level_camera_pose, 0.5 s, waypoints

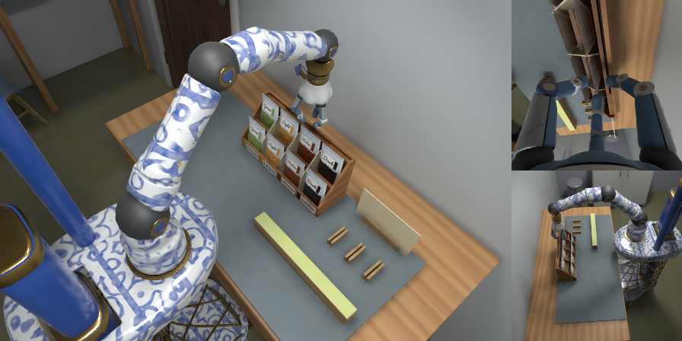R 159 813 819, 0 100 2, 100 0 -4, 31, tips 0 -23 146, 20 12 146, -20 12 147. Base. Camera 1078, 0 79 61, 100 0 0
R540703455500600502600500496031t500500500i500500500m500500500 B500500500

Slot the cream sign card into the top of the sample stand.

R555703437500600502581501442031t500500501m500500499
